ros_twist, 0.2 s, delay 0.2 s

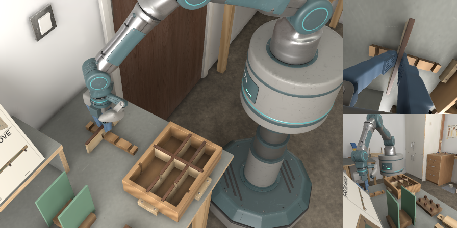R 685 85 46, 0 0 -100, -74 68 0, 8. Base. Camera 622 953 1151, -11 -62 -78, -98 18 0

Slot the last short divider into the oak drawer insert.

twist: {linear: {x: 0.000, y: -0.001, z: 0.046}, angular: {x: 0.00, y: 0.00, z: 0.00}}
gripper: {position: 0.000}
cmd_vel: {linear: {x: 0.000, y: 0.000}, angular: {z: 0.00}}
